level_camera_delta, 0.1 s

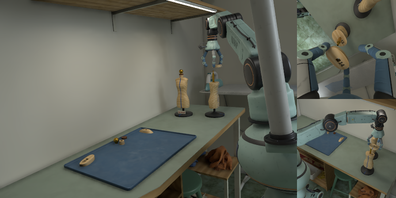R 401 94 1473, -2 100 1, 14 -1 99, 85, tips 0 -54 147, 37 21 146, -47 27 147. Base. Camera 419, -2 19 98, 100 9 0

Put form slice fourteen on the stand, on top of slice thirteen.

R490503494499500500485t500506499i500500500m507491499 B500500500
